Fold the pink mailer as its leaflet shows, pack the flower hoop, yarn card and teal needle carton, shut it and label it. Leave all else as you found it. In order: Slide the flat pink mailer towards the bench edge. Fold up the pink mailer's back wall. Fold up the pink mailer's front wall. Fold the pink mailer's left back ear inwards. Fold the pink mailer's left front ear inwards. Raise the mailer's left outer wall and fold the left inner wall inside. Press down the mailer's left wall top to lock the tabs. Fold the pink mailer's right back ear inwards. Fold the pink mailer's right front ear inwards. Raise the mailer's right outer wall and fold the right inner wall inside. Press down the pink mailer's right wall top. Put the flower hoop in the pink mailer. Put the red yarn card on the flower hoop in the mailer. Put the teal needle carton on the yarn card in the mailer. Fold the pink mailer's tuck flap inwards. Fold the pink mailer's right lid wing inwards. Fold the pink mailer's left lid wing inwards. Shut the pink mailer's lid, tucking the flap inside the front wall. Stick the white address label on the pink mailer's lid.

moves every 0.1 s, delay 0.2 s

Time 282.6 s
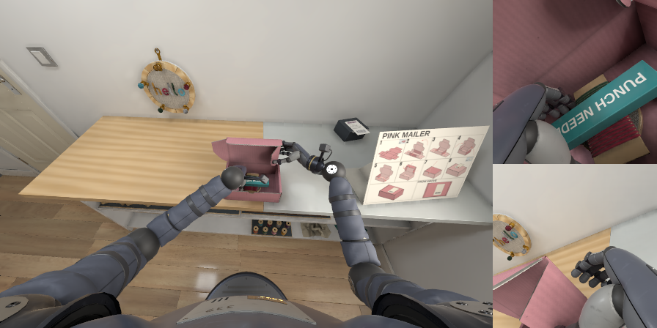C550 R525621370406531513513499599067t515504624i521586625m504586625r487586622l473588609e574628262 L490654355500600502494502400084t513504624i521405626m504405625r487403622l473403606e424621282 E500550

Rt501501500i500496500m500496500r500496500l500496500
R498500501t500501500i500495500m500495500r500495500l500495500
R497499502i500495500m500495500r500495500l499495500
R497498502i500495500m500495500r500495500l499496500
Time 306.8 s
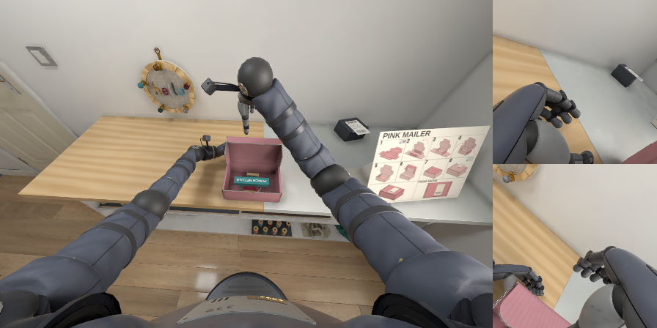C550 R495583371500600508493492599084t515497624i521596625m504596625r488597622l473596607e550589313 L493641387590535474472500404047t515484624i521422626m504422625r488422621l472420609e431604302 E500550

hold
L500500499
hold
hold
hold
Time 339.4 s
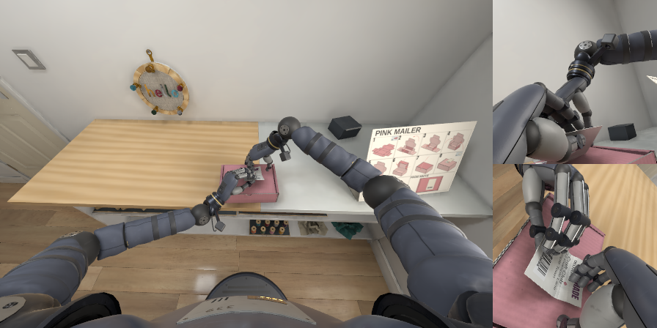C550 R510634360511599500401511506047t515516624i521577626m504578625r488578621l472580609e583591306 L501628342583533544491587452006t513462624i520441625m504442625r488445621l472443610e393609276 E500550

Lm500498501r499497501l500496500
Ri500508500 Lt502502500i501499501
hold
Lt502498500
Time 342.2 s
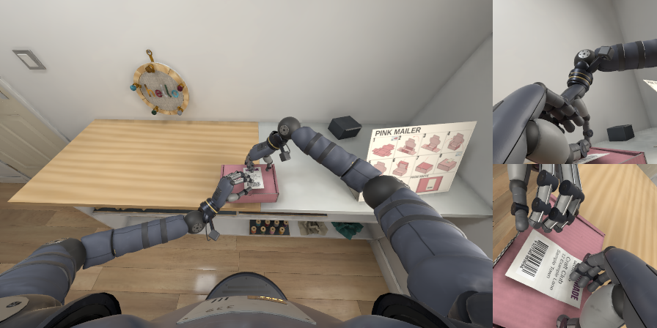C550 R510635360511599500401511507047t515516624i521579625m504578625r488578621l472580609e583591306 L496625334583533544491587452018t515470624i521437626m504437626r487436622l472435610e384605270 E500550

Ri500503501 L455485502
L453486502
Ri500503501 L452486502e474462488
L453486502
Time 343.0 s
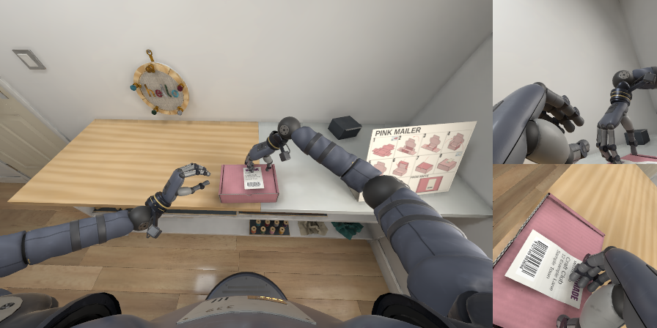C550 R510635360511599500401511507047t515516624i521579625m504578625r488578621l472580609e583591306 L457612333583533544491587452018t515470624i521437626m504437626r487436622l472435610e364578259 E500550

hold
Ri500501501
R503510500
R503503498
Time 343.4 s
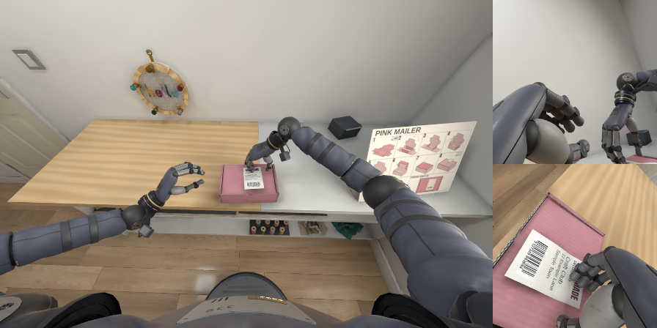C550 R510635360511599500401511507047t515516624i521579625m504578625r488578621l472580609e583591306 L457612333583533544491587452018t515470624i521437626m504437626r487436622l472435610e364578259 E500550

R503496495
R501492490i500499500
R500491486i500498500m500499500
R501494483i500498499m500497499
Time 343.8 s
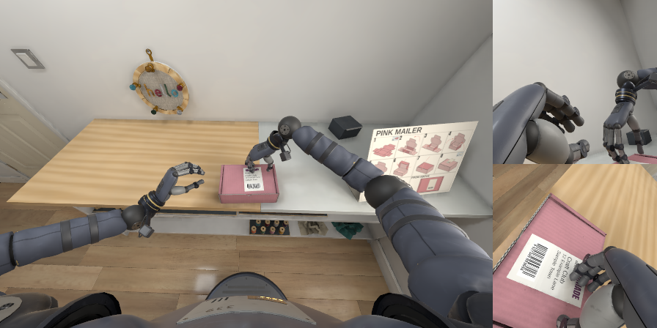C550 R510633357513599499401513507049t515516624i521580626m504581626r488578621l472580609e584590304 L457612333583533544491587452018t515470624i521437626m504437626r487436622l472435610e364578257 E500550

R501499483
R500504488
R500508494
R500510497
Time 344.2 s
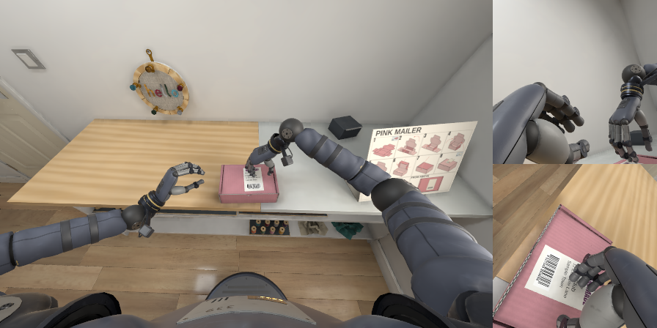C550 R510632351514599499401514507047t515516624i521578625m504578626r488578621l472580609e588591302 L457612333583533544491587452018t515470624i521437626m504437626r487436622l472435610e364578258 E500550

R500508497
R500499497
R500492495
R500490491
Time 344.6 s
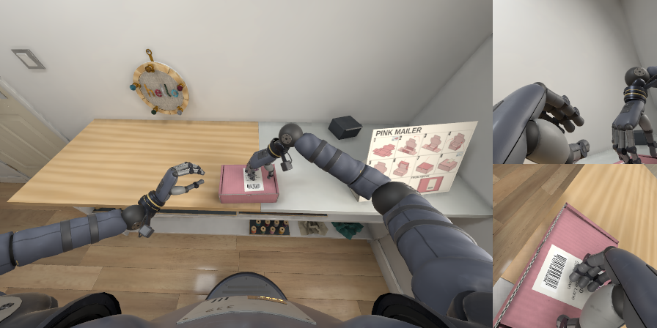C550 R510634349514599499401514507047t515516624i521578625m504578625r488578621l472580609e588592301 L457612333583533544491587452018t515470624i521437626m504437626r487436622l472435610e364578258 E500550

R501493485
R501497483
R500500484
R500505490
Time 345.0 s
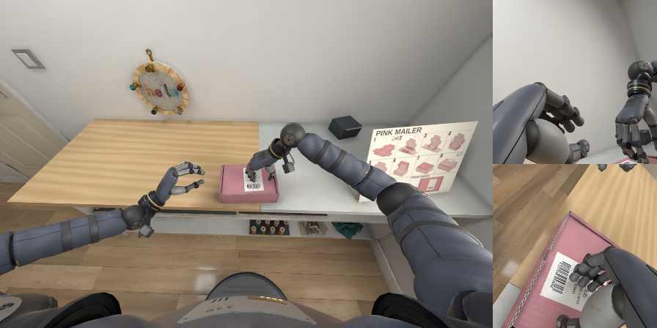C550 R511631344514599499401514507047t515516624i521578625m504578625r488578621l472580609e591592300 L457612333583533544491587452018t515470624i521437626m504437626r487436622l472435610e364578258 E500550

R500509495
R500510497
R500509498
R500506499
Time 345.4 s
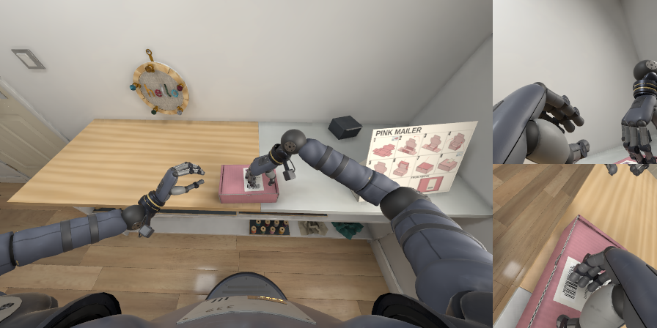C550 R511635340514599499401514507047t515516624i521578625m504578625r488578621l472580609e592593298 L457612333583533544491587452018t515470624i521437626m504437626r487436622l472435610e364578258 E500550

hold
hold
R501504500t500495500i500505500m501505500r500505500l500505500 Lt500504500i500496499m500496499r500496500l500496500
Rt500491500i500511500m501511500r500509500l501507500 Lt500512500i500488499m500487499r500489500l501489500
R501494499i500512500m501513500 Lt500520500i500480500m500484500r500483500l500481500
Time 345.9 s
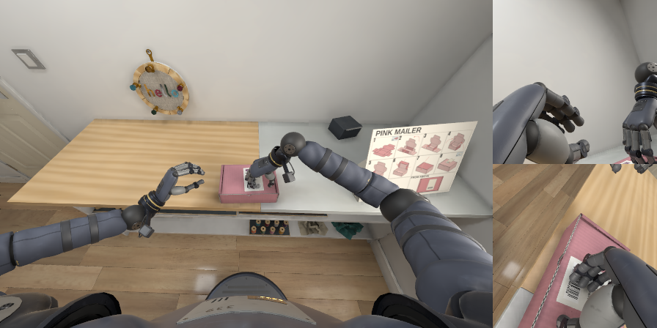C550 R510635340513599500401513507047t515515624i521577625m504577625r488579621l472582610e593594297 L457612333583533544491587452019t515470624i521436626m504436625r487435622l472434610e364578258 E500550

R502484499i500513501m500512501l500503500 Lt500519500i500482500m500482500r501486500l500484500
R513476499i500503500m500503500 Lm500488500r500487500l501490500
R527474497i500498500m499498500 Lm500493500
R537474495i500496500m500496500 Ll500497499
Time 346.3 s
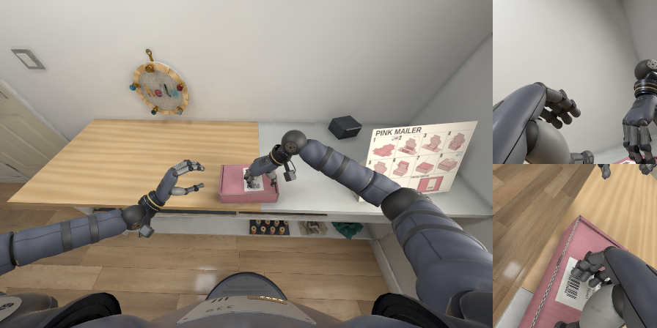C550 R512631340514599499401514507068t515508624i521590625m505590625r488587621l473588609e595591297 L457612333583533544491587452057t515490624i521417625m504418625r488419622l472415610e364578258 E500550

R542476494e531481485
R544481494m500498500
R545485494
R546487493
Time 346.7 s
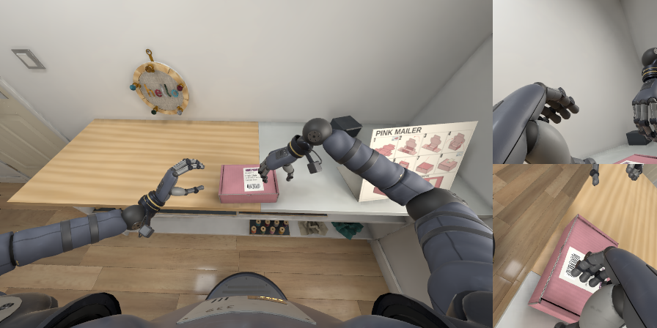C550 R528620338514599500401514507065t515507624i521587625m504587625r488587621l472588609e608584291 L457612333583533544491587452064t515493624i521415625m504414625r487413622l473412609e363578258 E500550

R547488493
R547489493
R543490493
R526494496
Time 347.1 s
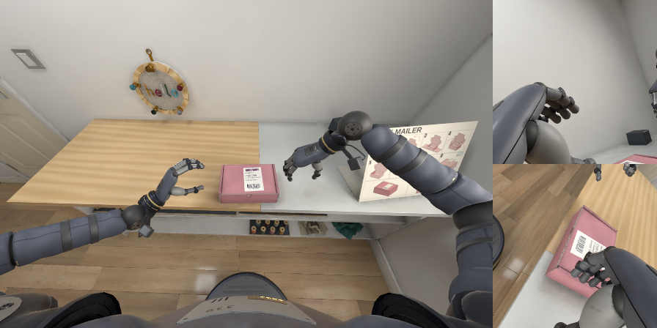C550 R549614335513599500401513507064t515507624i521586626m504586625r488587621l472588609e620577278 L457612333583533544491587452064t515493624i521415625m504414625r487413622l472411609e364578258 E500550

R508498499
hold
hold
R500500500
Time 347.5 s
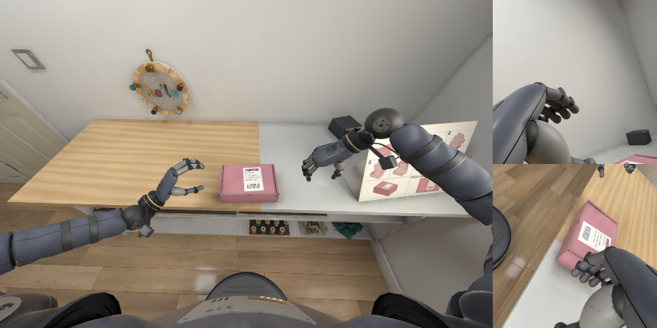C550 R558611333514599499401514507064t515507624i521586626m504586625r488587621l472588610e623575274 L457612333583533544491587452064t515493624i521415625m504414625r487413622l472411609e364578258 E500550

hold
L500499499
L500499498
hold
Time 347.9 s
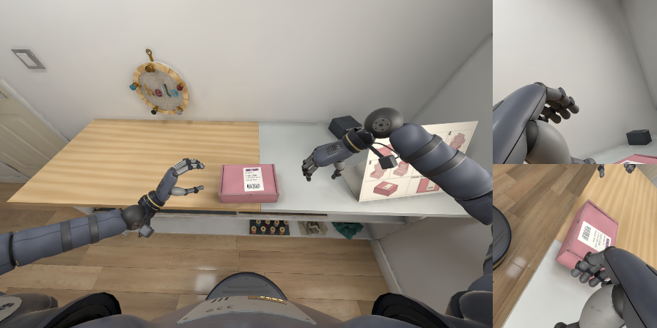C550 R558611333514599499401514507064t515507624i521586626m504586625r488587621l472588610e623575274 L457612333583533544491587452064t515493624i521415625m504414625r487413622l472411609e363577258 E500550

hold
hold
hold
hold
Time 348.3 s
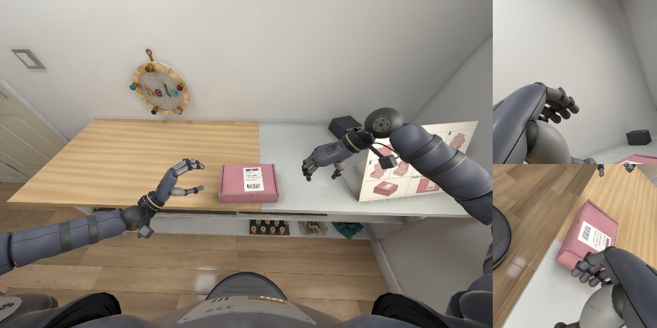C550 R558611333514599499401514507064t515507624i521586626m504586625r488587621l472588610e623575274 L457612332583533544491587452064t515493624i521415625m504414625r487413622l472411609e363577258 E500550

hold
hold
R500500499
hold
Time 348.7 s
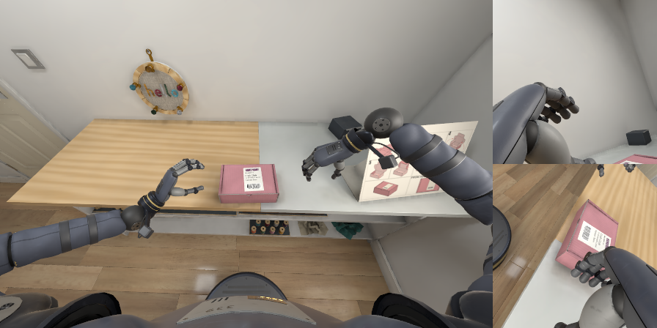C550 R558611333514599499401514507064t515507624i521586626m504586625r488587621l472588610e623575274 L457612332583533544491587452064t515493624i521415625m504414625r487413622l472411609e363577258 E500550

hold
hold
hold
hold
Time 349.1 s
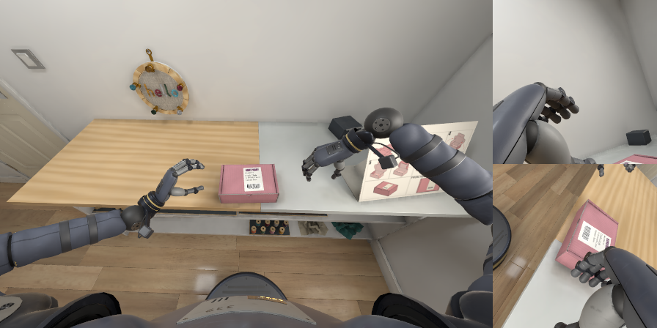C550 R558611333514599499401514507064t515507624i521586626m504586625r488587621l472588610e623575274 L457612332583533544491587452064t515493624i521415625m504414625r487413622l472411609e363577258 E500550

done
